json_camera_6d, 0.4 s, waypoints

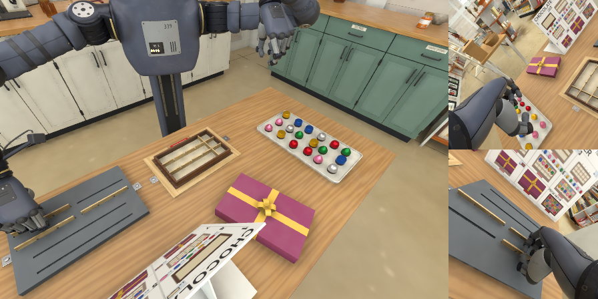R -444 178 518, -5 69 72, 67 56 -49, 0, tips 18 38 106, 19 53 107, 7 43 67, -10 41 60, -21 40 54. L 117 -246 592, -4 69 72, -33 -69 64, 22, tips 16 -21 106, 17 -73 108, 6 -44 74, -10 -40 66, -22 -39 60. Base. Camera 515, 4 -69 -72
{"right": {"position": [-0.444, 0.178, 0.518], "rotation": [0.744, -0.456, 0.488, 0.666, 0.560, -0.493], "gripper": 0.000, "thumb": [0.018, 0.038, 0.106], "index": [0.019, 0.053, 0.107], "middle": [0.007, 0.043, 0.067], "ring": [-0.010, 0.041, 0.060], "little": [-0.021, 0.040, 0.054]}, "left": {"position": [0.117, -0.246, 0.592], "rotation": [-0.944, 0.207, -0.257, -0.327, -0.692, 0.643], "gripper": 0.022, "thumb": [0.016, -0.021, 0.106], "index": [0.017, -0.073, 0.108], "middle": [0.006, -0.044, 0.074], "ring": [-0.010, -0.040, 0.066], "little": [-0.022, -0.039, 0.060]}, "base": [0.000, 0.000, 0.000]}

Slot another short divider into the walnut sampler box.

{"right": {"position": [-0.439, 0.156, 0.499], "rotation": [0.744, -0.456, 0.488, 0.666, 0.560, -0.493], "gripper": 0.000, "thumb": [0.018, 0.039, 0.105], "index": [0.020, 0.051, 0.106], "middle": [0.007, 0.043, 0.067], "ring": [-0.010, 0.041, 0.059], "little": [-0.021, 0.040, 0.054]}, "left": {"position": [0.117, -0.246, 0.592], "rotation": [-0.944, 0.207, -0.257, -0.327, -0.692, 0.644], "gripper": 0.023, "thumb": [0.016, -0.021, 0.106], "index": [0.017, -0.073, 0.107], "middle": [0.006, -0.044, 0.074], "ring": [-0.010, -0.040, 0.066], "little": [-0.021, -0.039, 0.060]}, "base": [0.000, 0.000, 0.000]}
